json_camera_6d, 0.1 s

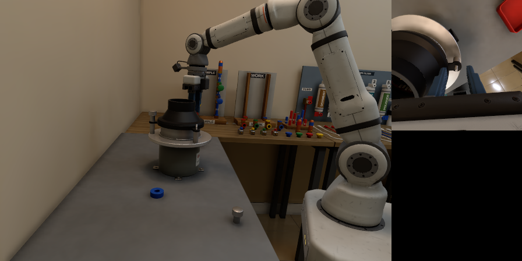R -5 -76 920, -6 97 24, 45 -19 87, 34. Camera 1175, 6 -97 -25
{"arm": {"position": [-0.005, -0.076, 0.920], "rotation": [-0.890, -0.166, 0.424, 0.451, -0.190, 0.872], "gripper": 0.034}}

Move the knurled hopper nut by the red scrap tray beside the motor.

{"arm": {"position": [-0.007, -0.084, 0.930], "rotation": [-0.880, -0.170, 0.443, 0.470, -0.186, 0.863], "gripper": 0.037}}
